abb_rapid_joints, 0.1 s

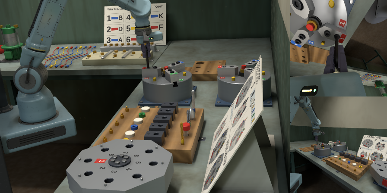R joints 25 22 17 103 -25 64 -107, 525 -95 185, 1 0 -100, -100 9 -2, 7. Torso joints 457. Base. Camera -163 -1643 622, 37 86 -35, 90 -42 -9
MoveAbsJ [24.6,21.9,17.0,103.4,-25.2,64.3,-106.6], vmax, fine, tool0;
g_MoveTo 7.4;
Set_torso [457.3];
Set_base [0.0,0.0,0.0];

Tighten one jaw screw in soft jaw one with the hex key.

MoveAbsJ [25.1,22.4,17.4,103.2,-24.9,64.3,-108.3], vmax, fine, tool0;
g_MoveTo 0.0;
Set_base [-0.1,-0.1,0.0];
